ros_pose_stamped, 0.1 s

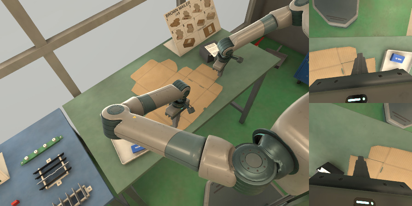R 620 -203 907, 14 -14 -98, -31 93 -18, 0. L 489 214 898, -6 20 -98, -25 95 21, 0. Base. Camera 21 477 1869, 55 -21 -81, -51 -85 -13
right_pose: {position: {x: 0.6197, y: -0.2027, z: 0.9070}, orientation: {x: -0.163, y: 0.982, z: -0.080, w: 0.060}}
right_gripper: {position: 0.0000}
left_pose: {position: {x: 0.4891, y: 0.2143, z: 0.8977}, orientation: {x: 0.128, y: -0.986, z: -0.104, w: 0.014}}
left_gripper: {position: 0.0000}
base: {forward: 0.0000, left: 0.0000, turn_left: 0.000}

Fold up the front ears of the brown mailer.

right_pose: {position: {x: 0.5969, y: -0.1975, z: 0.8828}, orientation: {x: -0.127, y: 0.986, z: -0.106, w: 0.014}}
left_pose: {position: {x: 0.4864, y: 0.2174, z: 0.8817}, orientation: {x: 0.127, y: -0.986, z: -0.104, w: 0.014}}
base: {forward: -0.0001, left: 0.0000, turn_left: 0.000}
